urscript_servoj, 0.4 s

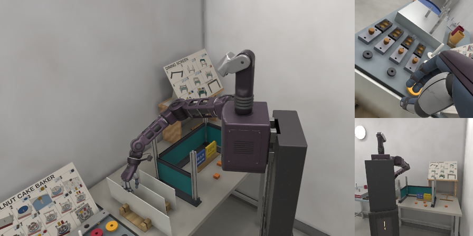R joints 73 30 -104 72 112 -34 -32, 531 -50 191, -17 7 -98, 50 86 -3, 16, tips 13 25 104, 17 54 106, 4 54 106, -11 54 102, -23 56 92. Torso joints 862. Base. Camera 73 937 1157, 19 -85 -50, -98 -18 -7
servoj([1.2761, 0.5305, -1.8218, 1.2522, 1.9606, -0.6017, -0.5545])
rq_move(205)
set_thumb([0.013, 0.025, 0.104])
set_index([0.017, 0.054, 0.106])
set_middle([0.004, 0.054, 0.106])
set_ring([-0.011, 0.054, 0.102])
set_little([-0.023, 0.056, 0.092])
set_torso([0.862])
set_base([0.000, 0.000, 0.0000])

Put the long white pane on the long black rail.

servoj([1.2578, 0.5251, -1.8151, 1.2361, 1.9606, -0.5961, -0.5715])
rq_move(203)
set_index([0.018, 0.054, 0.106])
set_middle([0.004, 0.055, 0.106])
set_base([0.000, 0.000, -0.0001])
